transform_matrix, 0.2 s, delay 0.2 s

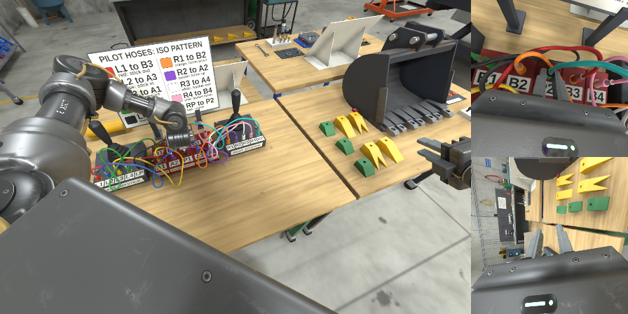R 632 -304 306, 83 35 -44, -19 -56 -81, 27. L 524 491 72, 46 47 -76, 70 -71 -2, 13. Base. Head 25 53. Camera 113 29 695, 55 26 -80, 42 -91 0
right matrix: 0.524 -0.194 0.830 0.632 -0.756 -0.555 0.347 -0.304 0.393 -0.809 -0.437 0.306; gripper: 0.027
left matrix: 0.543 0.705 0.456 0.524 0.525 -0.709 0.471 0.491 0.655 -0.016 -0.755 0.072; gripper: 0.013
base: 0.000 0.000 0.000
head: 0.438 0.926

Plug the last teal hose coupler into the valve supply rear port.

right matrix: 0.525 -0.196 0.828 0.635 -0.755 -0.557 0.346 -0.302 0.393 -0.807 -0.440 0.306
left matrix: 0.533 0.705 0.468 0.524 0.520 -0.709 0.476 0.492 0.667 -0.011 -0.745 0.066; gripper: 0.000
head: 0.437 0.926
